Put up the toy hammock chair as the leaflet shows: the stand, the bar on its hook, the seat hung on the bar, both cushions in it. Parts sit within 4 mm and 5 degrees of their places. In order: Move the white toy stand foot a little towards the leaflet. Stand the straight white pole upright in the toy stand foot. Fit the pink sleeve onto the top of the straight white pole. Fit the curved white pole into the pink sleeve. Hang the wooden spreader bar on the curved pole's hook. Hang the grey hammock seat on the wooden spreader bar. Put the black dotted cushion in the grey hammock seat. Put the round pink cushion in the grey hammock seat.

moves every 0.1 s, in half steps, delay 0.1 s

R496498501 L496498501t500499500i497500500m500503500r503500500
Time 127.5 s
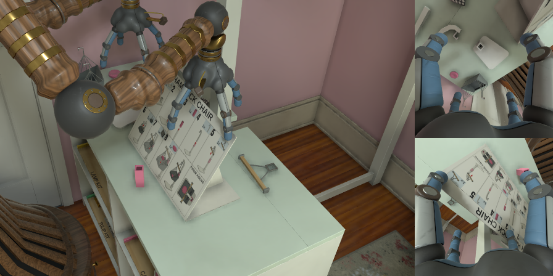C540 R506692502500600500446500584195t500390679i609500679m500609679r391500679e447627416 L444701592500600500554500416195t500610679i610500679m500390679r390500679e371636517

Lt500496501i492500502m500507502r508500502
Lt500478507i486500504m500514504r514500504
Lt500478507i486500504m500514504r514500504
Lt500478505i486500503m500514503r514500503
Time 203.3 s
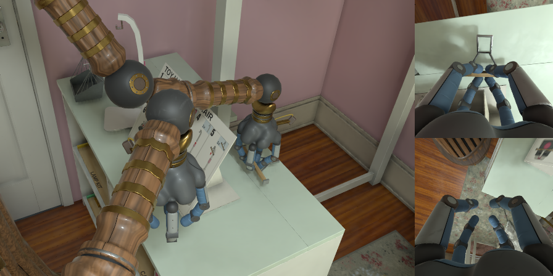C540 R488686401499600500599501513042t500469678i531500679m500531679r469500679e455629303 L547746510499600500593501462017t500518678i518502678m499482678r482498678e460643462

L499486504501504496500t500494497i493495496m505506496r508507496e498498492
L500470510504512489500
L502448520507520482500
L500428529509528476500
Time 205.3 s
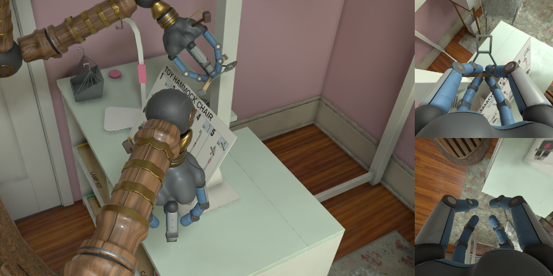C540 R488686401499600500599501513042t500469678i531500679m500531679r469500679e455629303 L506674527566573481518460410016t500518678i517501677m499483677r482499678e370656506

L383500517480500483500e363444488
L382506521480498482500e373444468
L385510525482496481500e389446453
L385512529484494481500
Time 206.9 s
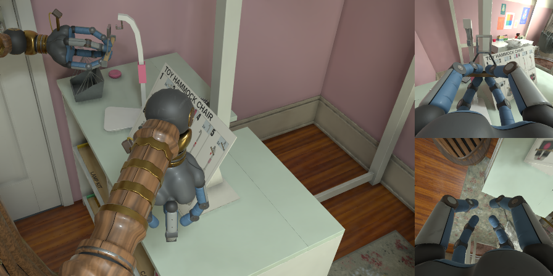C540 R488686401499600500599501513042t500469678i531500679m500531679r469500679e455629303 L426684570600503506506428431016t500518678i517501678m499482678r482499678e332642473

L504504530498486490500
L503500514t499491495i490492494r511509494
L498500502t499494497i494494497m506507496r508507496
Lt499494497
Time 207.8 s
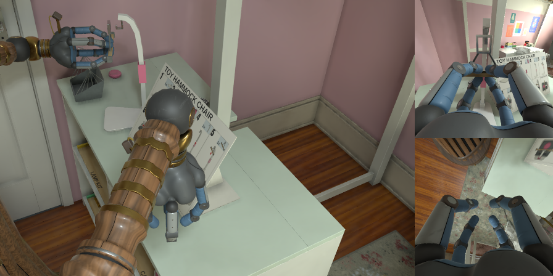C540 R488686401499600500599501513042t500469678i531500679m500531679r469500679e455629303 L427685575599499512508427432016t500518678i518501678m499482678r482499678e337646472

hold
hold
L506498499
L514498499
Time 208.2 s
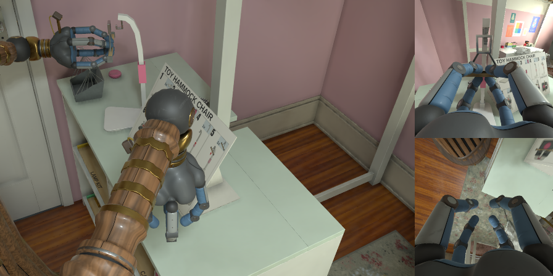C540 R488686401499600500599501513042t500469678i531500679m500531679r469500679e455629303 L427685575599499512508427432016t500518678i518501678m499482678r482499678e337646472

L522496500502500500500
L527496501
L527498501502498500500
L524500499
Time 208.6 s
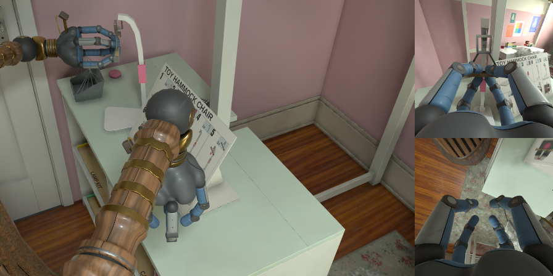C540 R488686401499600500599501513042t500469678i531500679m500531679r469500679e455629303 L433685575599499512508428431016t500518678i518501678m499482678r482499678e340647472

L516504499
L508508500
L502510500
L500508500
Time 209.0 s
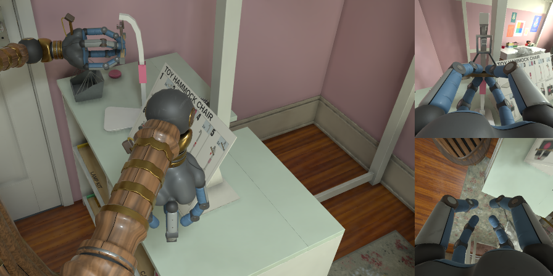C540 R488686401499600500599501513042t500469678i531500679m500531679r469500679e455629303 L436686575599499513508428431016t500518678i518501678m499482678r482499678e341648473

L498504500
Lt499494496i493493496
L498500498t499494496
Lt499494497
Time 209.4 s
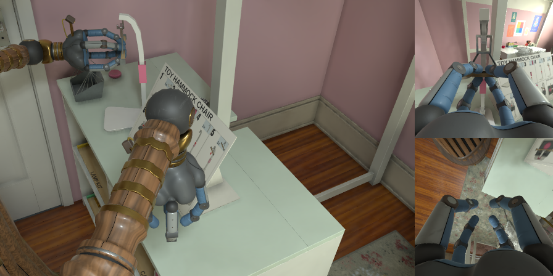C540 R488686401499600500599501513042t500469678i531500679m500531679r469500679e455629303 L436687575599499513508428431017t500518677i518501677m499482678r482499678e342649473

hold
hold
hold
L496498499
hold
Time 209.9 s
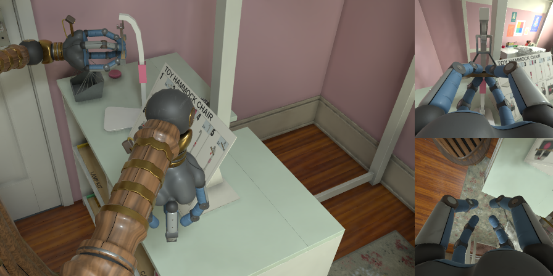C540 R488686401499600500599501513042t500469678i531500679m500531679r469500679e455629303 L436687575599499513508428431017t500518678i518501677m499482678r482499678e342649473

hold
L498498500
hold
L498500498
L498504498
hold
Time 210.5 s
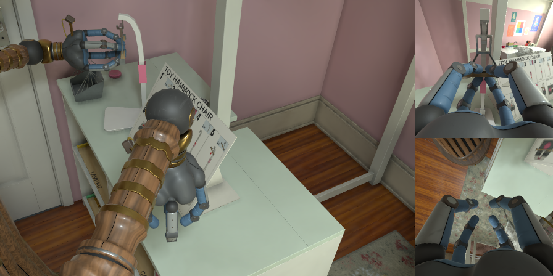C540 R488686401499600500599501513042t500469678i531500679m500531679r469500679e455629303 L436687575599499513508428431017t500518678i518501677m499482678r482499678e342649473

hold
hold
L498502498
L498504498
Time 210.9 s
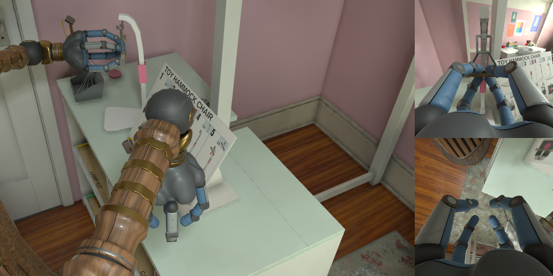C540 R488686401499600500599501513042t500469678i531500679m500531679r469500679e455629303 L436688575599499513508428431017t500518678i518501677m499482678r482499678e342649473

hold
L498502500t499493496i492493496m507508496r509507495
Lt499492496i491493495m507509495r510508494
Lt499491495i489493494m507510494r512508493
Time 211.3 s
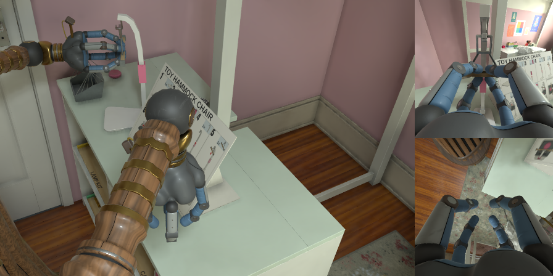C540 R488686401499600500599501513042t500469678i531500679m500531679r469500679e455629303 L436688575599498513508428431017t500518678i518501677m499482678r482499678e343649473

Lt500504500i503500500m500497500r497500500
hold
Lt500504500
Lt500505500i503498500m501497500r497501500
Lt500505500i503497500m500497500r497500500
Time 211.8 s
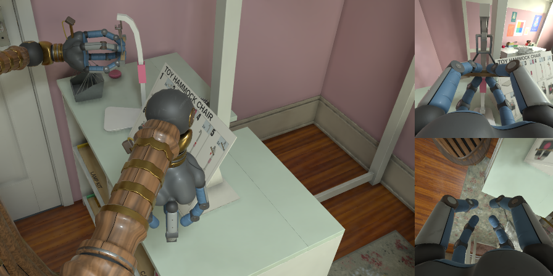C540 R488686401499600500599501513042t500469678i531500679m500531679r469500679e455629303 L436689575599499513508428431024t500522678i521502677m499479678r480499678e343649473

Lt500503500i503496500m500497500r497500500
Lt500500499i503496500m500497500r497500500
Lt500497500i503498500m500497500r497500500
Lt500497501i503500500
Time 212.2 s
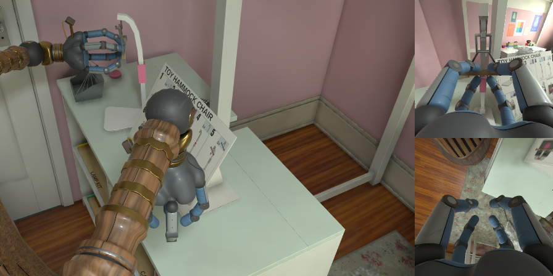C540 R488686401499600500599501513042t500469678i531500679m500531679r469500679e455629303 L436689575599499513508428431029t500525677i525499677m500476677r476499678e343649473

Lt500497501i503503500
Lt500499500i502505499
Li499503500
Lt500501500i498500500
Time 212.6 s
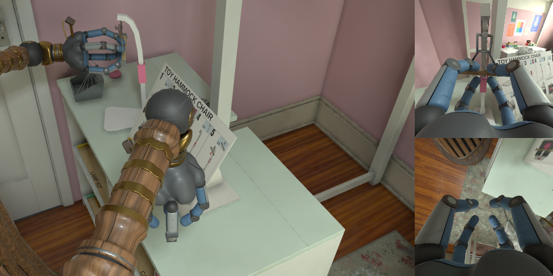C540 R488686401499600500599501513042t500469678i531500679m500531679r469500679e455629303 L436689575599499513508428431028t500522678i527502677m500474677r475499678e343649473

hold
L496498499
L491500498
L479500496i500499500
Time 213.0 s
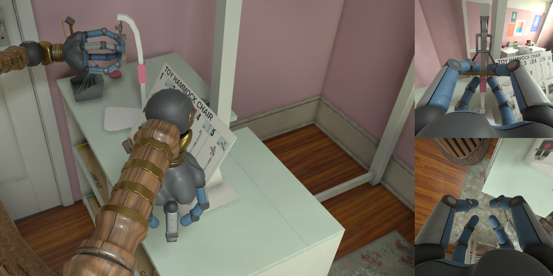C540 R488686401499600500599501513042t500469678i531500679m500531679r469500679e455629303 L436689575599499513508428431029t500523678i525502677m500474677r475499678e343649473

L464500495502500502500i500499501m500501501r500500501
L448500494e469480498
L439500492500500500500t500501500e460474502
L447500492t500499500i498499500e466478503
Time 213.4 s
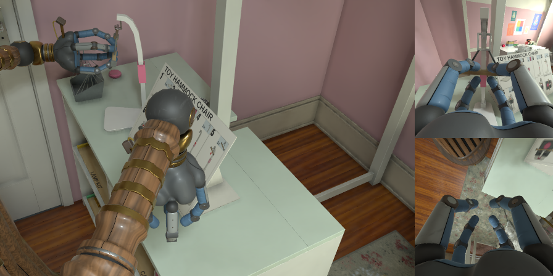C540 R488686401499600500599501513042t500469678i531500679m500531679r469500679e455629303 L426688574599499513509428431032t500526679i527502679m500475678r474499679e337645472

L464502495t500497499i497498499e476484503
L484500499t500499500i499499500r501501500e486492503
Lt500501500
Lt500501501
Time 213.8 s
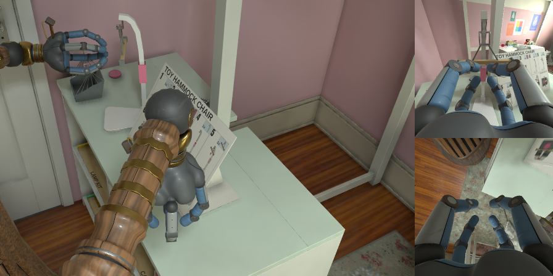C540 R488686401499600500599501513042t500469678i531500679m500531679r469500679e455629303 L421689573599499513508428431029t500524678i524500678m500475678r475499679e333643473

L498498498
hold
hold
hold
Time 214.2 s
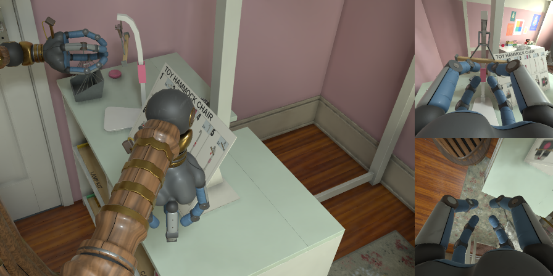C540 R488686401499600500599501513042t500469678i531500679m500531679r469500679e455629303 L421689573599499513508428431030t500525679i525500678m500475678r475500679e333643473

Li500500501
hold
hold
hold
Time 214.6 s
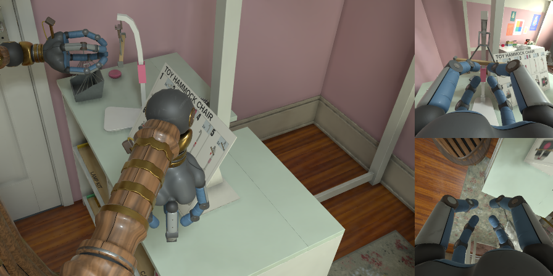C540 R488686401499600500599501513042t500469678i531500679m500531679r469500679e455629303 L421689573599499513508428431030t500525679i525500679m500475678r475500679e333643473

hold
hold
hold
hold
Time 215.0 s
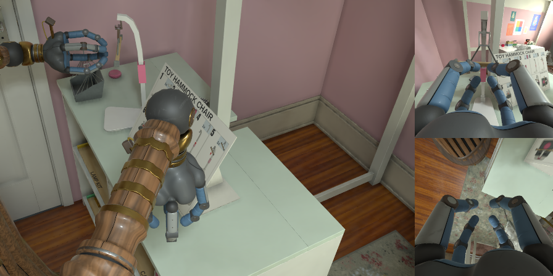C540 R488686401499600500599501513042t500469678i531500679m500531679r469500679e455629303 L421689573599499513508428431030t500525679i525500679m500475678r475500679e333643473

hold
hold
hold
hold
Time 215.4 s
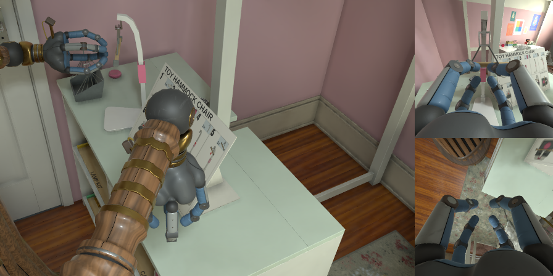C540 R488686401499600500599501513042t500469678i531500679m500531679r469500679e455629303 L421689573599499513508428431030t500525679i525500679m500475678r475500679e333643473

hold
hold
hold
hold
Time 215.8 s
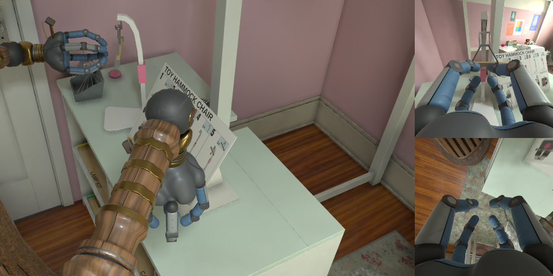C540 R488686401499600500599501513042t500469678i531500679m500531679r469500679e455629303 L421689573599499513508428431030t500525679i525500679m500475678r475500679e333643473

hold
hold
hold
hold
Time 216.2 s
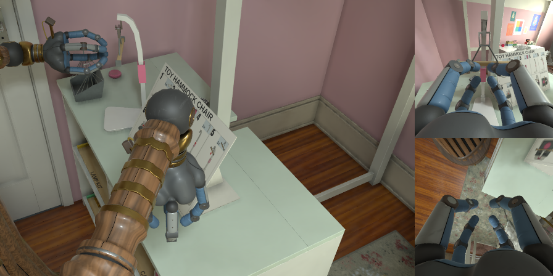C540 R488686401499600500599501513042t500469678i531500679m500531679r469500679e455629303 L421689573599499513508428431030t500525679i525500679m500475678r475500679e333643473

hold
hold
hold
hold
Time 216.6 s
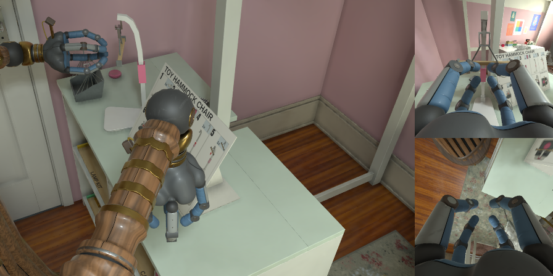C540 R488686401499600500599501513042t500469678i531500679m500531679r469500679e455629303 L421689573599499513508428431030t500525679i525500679m500475678r475500679e333643473

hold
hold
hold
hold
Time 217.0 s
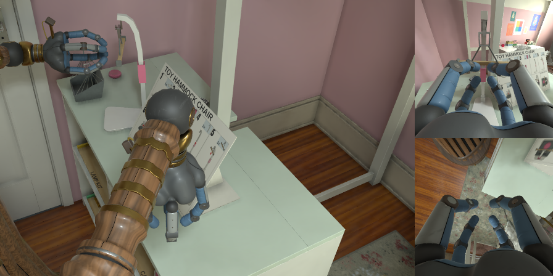C540 R488686401499600500599501513042t500469678i531500679m500531679r469500679e455629303 L421689573599499513508428431030t500525679i525500679m500475678r475500679e333643473

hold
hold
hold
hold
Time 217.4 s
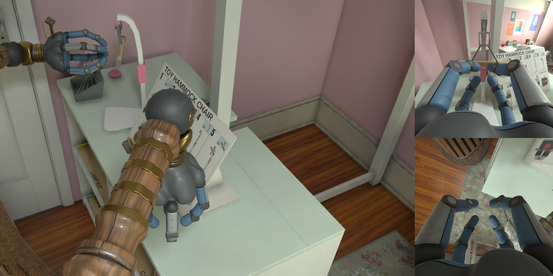C540 R488686401499600500599501513042t500469678i531500679m500531679r469500679e455629303 L421689573599499513508428431030t500525679i525500679m500475678r475500679e333643473

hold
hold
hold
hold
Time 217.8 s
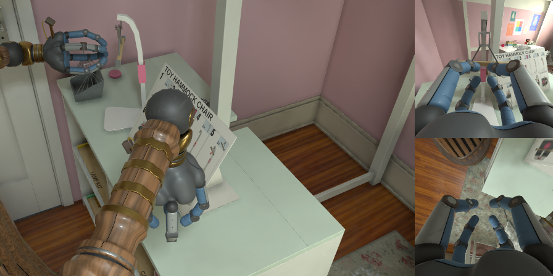C540 R488686401499600500599501513042t500469678i531500679m500531679r469500679e455629303 L421689573599499513508428431030t500525679i525500679m500475678r475500679e333643473

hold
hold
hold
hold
